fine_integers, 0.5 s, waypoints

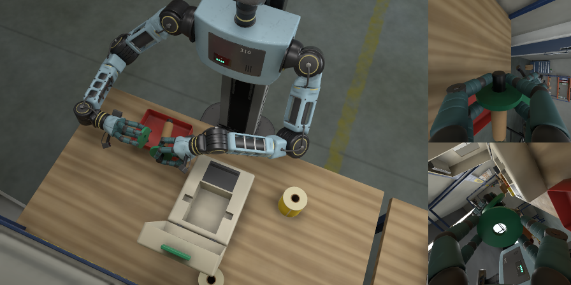R 458 -201 192, 1 100 -1, -58 0 -82, 64, tips 19 -40 131, 19 41 131, -19 39 131, -19 -39 131. L 491 -108 194, 28 -78 -57, -1 -59 81, 14, tips 18 14 130, 19 -17 129, -19 -16 129, -19 16 129. Base. Camera 868 219 1315, -39 -15 -91, -39 92 2
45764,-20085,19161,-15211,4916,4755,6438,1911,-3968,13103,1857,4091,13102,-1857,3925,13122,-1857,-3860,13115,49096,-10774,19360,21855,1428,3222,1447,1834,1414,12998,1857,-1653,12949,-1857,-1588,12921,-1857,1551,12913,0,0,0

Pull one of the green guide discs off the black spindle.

45777,-20432,19091,-15199,4911,4742,4980,1851,-2225,12901,2057,1291,12602,-1657,1325,12622,-1657,-1360,12615,49121,-11103,19351,21884,1424,3213,0,1879,-1131,11590,1957,2211,10176,-1757,1507,11123,-1857,-1058,11601,0,0,0
